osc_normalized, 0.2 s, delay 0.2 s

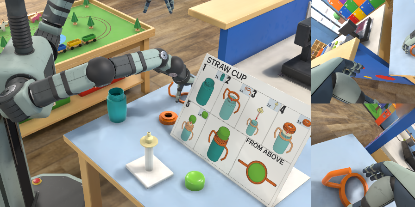R 630 17 18, -4 5 -100, 72 69 1, 81, tips 13 -9 103, 18 88 104, 3 88 105, -11 88 102. L 523 207 280, 0 0 -100, -100 0 0, 81, tips 13 10 103, 18 -89 104, 3 -89 105, -11 -90 102. Base. Camera 504 -1314 902, 1 82 -57, 100 -1 0

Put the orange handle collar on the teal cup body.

[0.002, -0.001, -0.015, -0.001, -0.013, 0.000, -1.00, 0.000, 0.000, 0.000, 0.000, 0.000, 0.000, 0.000, 0.000, 0.000, 0.000, 0.000, 0.000, 0.000, 0.000, 0.000, 0.000, 0.000, 0.000, -1.00, 0.000, 0.000, 0.000, 0.000, 0.000, 0.000, 0.000, 0.000, 0.000, 0.000, 0.000, 0.000, 0.000, 0.000, 0.000]
